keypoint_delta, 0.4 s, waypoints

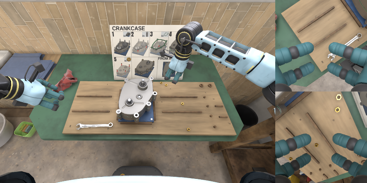R 172 461 395, -1 100 -3, 55 3 84, 28, tips 19 -21 109, 19 23 110, -19 24 110, -19 -24 110. L -291 396 257, 29 87 41, 81 0 -58, 19, tips 19 18 109, 19 -18 109, -19 -18 109, -19 18 109. Base. Head 0 55. Camera 604, 0 82 57, 100 0 0

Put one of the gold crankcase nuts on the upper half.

R508552539508502517496500493t500506497i500489495m500489495r500511495 L500500500497500502504500497t500500500i500500500m500500500r500500500 B500500500 E500500
